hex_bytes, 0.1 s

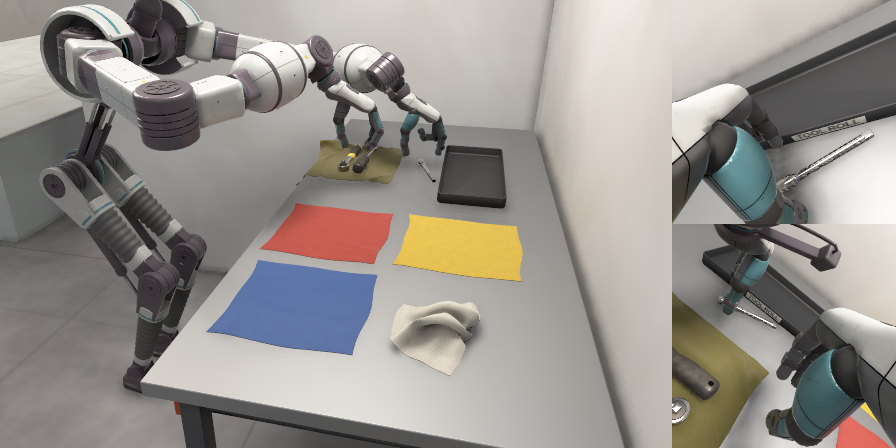R 55 454 1420, -1 100 0, 100 1 -9, 40, tips 21 28 153, 30 88 154, 6 88 154. L 253 518 1544, 0 100 -1, -100 0 -7, 49, tips 21 -10 153, 21 -106 155, 9 -54 93. Base. Camera 1435, 0 44 90, 100 0 0

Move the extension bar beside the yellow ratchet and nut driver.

800800800800800800AA48008008008008008008008008008117FE80B7FF8017E6A3A80080580C800800800800800800800800800
